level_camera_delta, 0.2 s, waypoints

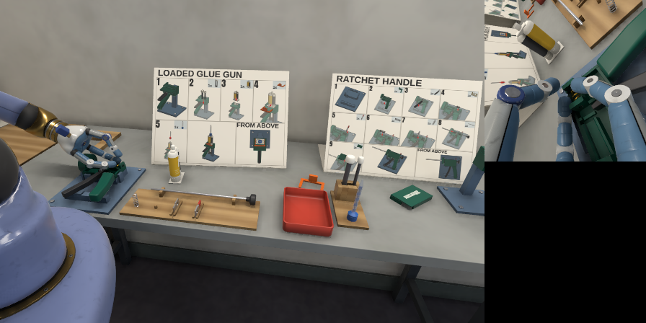R -349 389 674, 89 44 -12, -46 87 -20, 17, tips 0 -16 147, 14 8 146, -15 8 146. Base. Camera 443, 1 50 86, 100 -2 0

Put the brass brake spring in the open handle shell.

R517482481508504509499t500500500i501500500m500500500 B500500500
